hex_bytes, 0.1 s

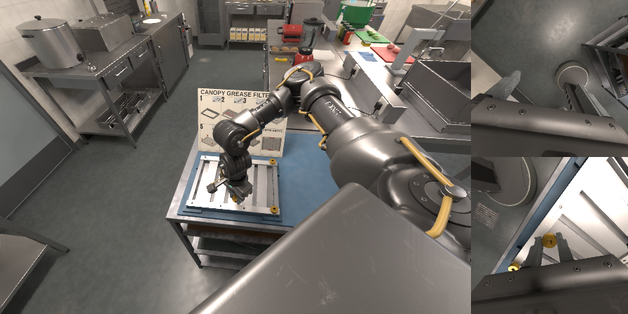R 1 609 346, 1 100 0, -69 0 72, 27. L -600 373 -51, 0 100 0, 82 0 57, 110. Base. Head -35 48. Camera 699, 0 74 67, 100 0 0

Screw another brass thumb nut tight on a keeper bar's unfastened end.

8AE8D28027FB804716FFF800800800800800800000800800800800800
